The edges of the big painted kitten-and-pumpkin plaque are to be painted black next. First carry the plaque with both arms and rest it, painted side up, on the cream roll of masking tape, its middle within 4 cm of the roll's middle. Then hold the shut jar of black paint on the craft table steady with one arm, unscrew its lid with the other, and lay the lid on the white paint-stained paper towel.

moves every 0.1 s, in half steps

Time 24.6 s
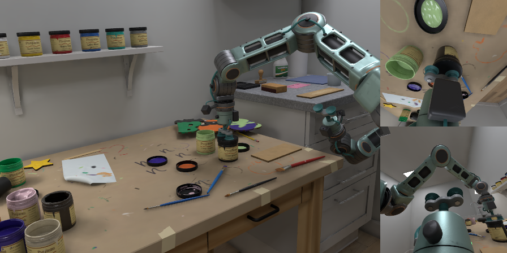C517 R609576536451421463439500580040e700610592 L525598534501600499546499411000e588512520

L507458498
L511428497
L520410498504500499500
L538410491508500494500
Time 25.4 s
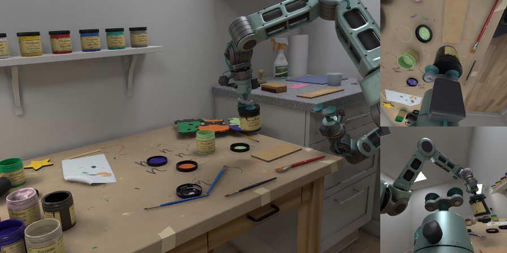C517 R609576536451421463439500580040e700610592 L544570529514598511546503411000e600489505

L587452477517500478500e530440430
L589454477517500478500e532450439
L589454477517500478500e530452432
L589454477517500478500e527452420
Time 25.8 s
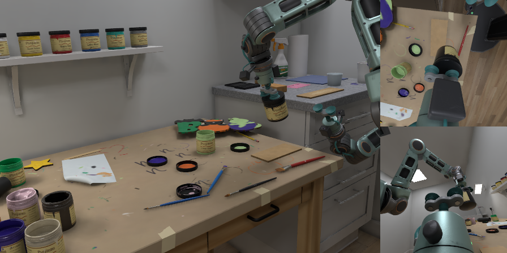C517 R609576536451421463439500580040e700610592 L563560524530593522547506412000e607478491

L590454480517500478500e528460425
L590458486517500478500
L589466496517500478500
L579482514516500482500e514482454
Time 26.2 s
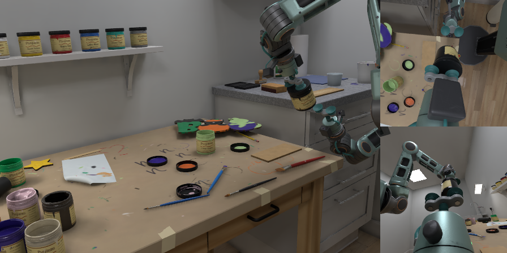C517 R609576536451421463439500580040e700610592 L580553522542585531548508413000e613471478

L566496529512500487500e504490468
R500500500 L549502530509500490500
L534504525509498492500
L521502515
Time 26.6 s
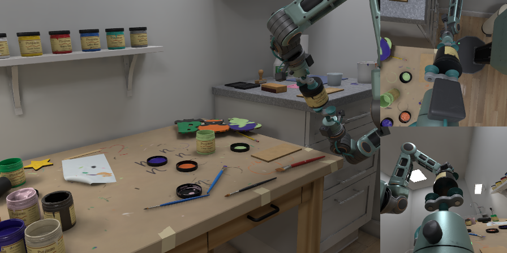C517 R609576536451421463439500580040e700610592 L592554529550579537548510413000e614470475

hold
hold
hold
R493486487
R484470476
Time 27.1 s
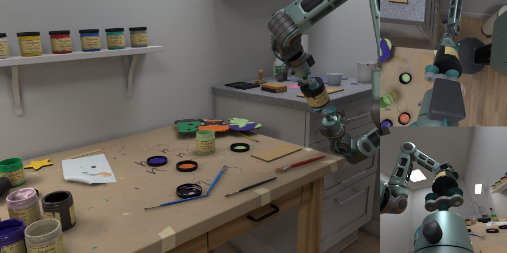C517 R608576535451421463440500580040e699610592 L592554529550579537549510413000e614470475

R480466477
R484472484 L498498499504498501500
R488478490
R492482493500500500460
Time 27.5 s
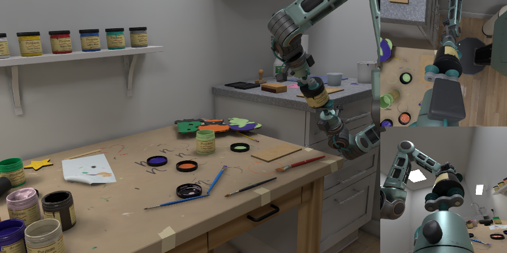C517 R604569531451421463439500580040e693608591 L592554529549578538549511413000e614470475

R494486494
R494490494 L502500501
R497492497 L504502501
hold
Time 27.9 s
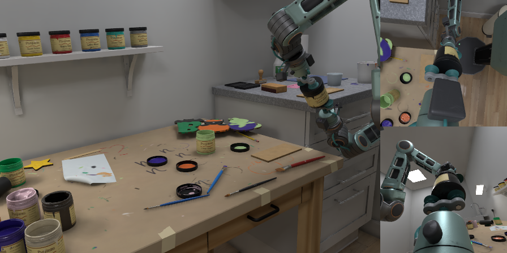C517 R603567530451421463440500580040e692607591 L592553529549579537549511413000e614470475

hold
R499496497 L504504501
R495492496 L507510504
R492486493 L510516507
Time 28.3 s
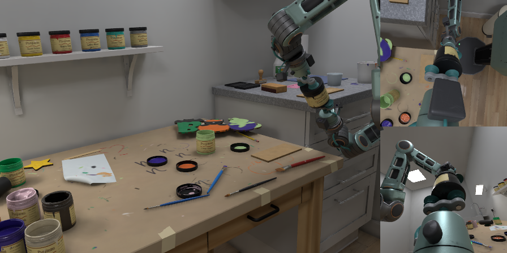C517 R603567530451421463440501580000e692607591 L592554529549579537548511413000e614470475

R488478490 L516522509
R485470487 L519526512
R485470487 L520526510
hold
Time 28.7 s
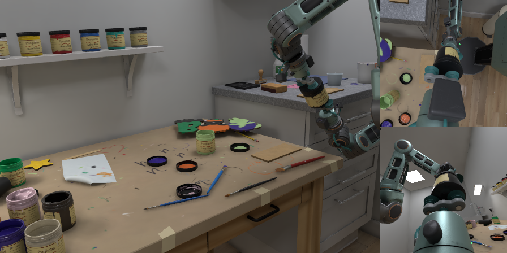C517 R603567530449421465441502581000e691608591 L592554529549579537548511413000e614470476

hold
hold
R485470489 L522524511
R485468489 L522526511499492497500
L523528507478460483500
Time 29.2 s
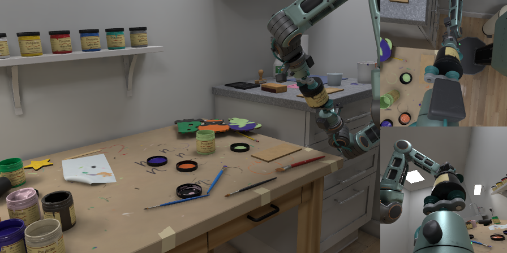C517 R603567530449421465440503580000e691608590 L592554529549579537549510414000e614470476

L522530505456422465500
L520532502443402455500
L521532500441398454500e505504512
L523530499439396454500
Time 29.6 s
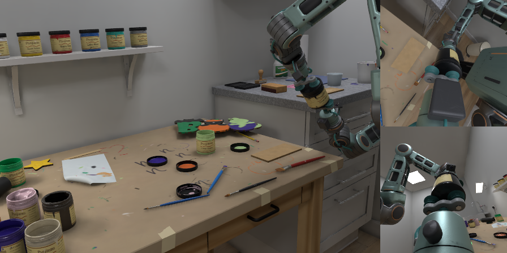C517 R603567529448422464438505578000e692608591 L591555528549578538584467458000e612470474

L528528498437396453500
L530528499437398453500
L529528501437400453500
L530526503437398453500e515502513
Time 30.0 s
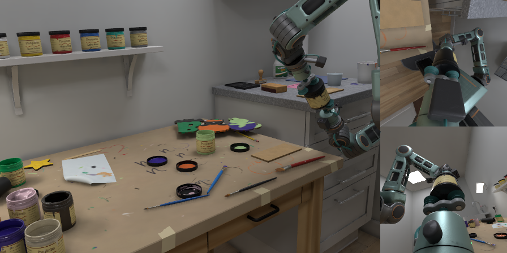C517 R603567530449422464438504578000e692607591 L592555526550578539570438535000e611469470

L532524504435398454500
L534522506435400454500e523504522
L534522506439406454500e520506531
L529526509460438468500e515508532
